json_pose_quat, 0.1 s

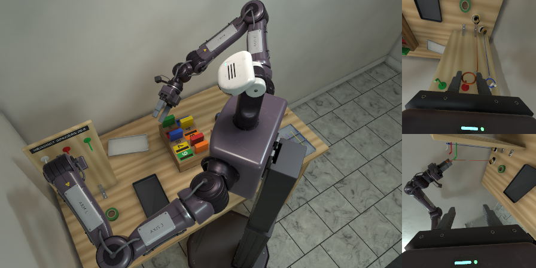R 418 -63 479, 9 90 -44, -3 -44 -90, 66. L 608 262 436, 45 -31 -84, 56 83 0, 34. Base. Camera -51 600 1454, 23 -54 -81, -91 -41 1
{"right": {"position": [0.418, -0.063, 0.479], "rotation": [0.530, -0.847, 0.035, -0.032], "gripper": 0.066}, "left": {"position": [0.608, 0.262, 0.436], "rotation": [0.271, 0.283, 0.916, -0.083], "gripper": 0.034}, "base": [0.000, 0.000, 0.000]}

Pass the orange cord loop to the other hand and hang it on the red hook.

{"right": {"rotation": [0.530, -0.847, 0.035, -0.033]}, "left": {"position": [0.614, 0.257, 0.436], "gripper": 0.030}}
